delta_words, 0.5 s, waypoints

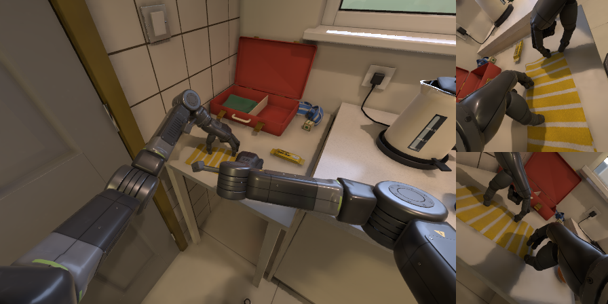R 45 475 401, 9 96 26, 33 -27 90, 19, tips 15 30 124, 23 64 125, 6 64 126, -10 40 66, -21 39 59. L -32 481 518, 2 100 0, -100 2 7, 75, tips 15 -2 124, 23 -92 125, 6 -92 125, -9 -40 66, -22 -39 60. Base. Head 13 38. Camera 1336, -1 68 73, 100 2 0

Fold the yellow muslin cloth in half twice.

R right 1 down 2 open 1t500500500i500500501m500500500r500500500l500500500 L down 1 tipaway 0 open 1t500500500i500501500m500501500r500500500l500500500 E500501
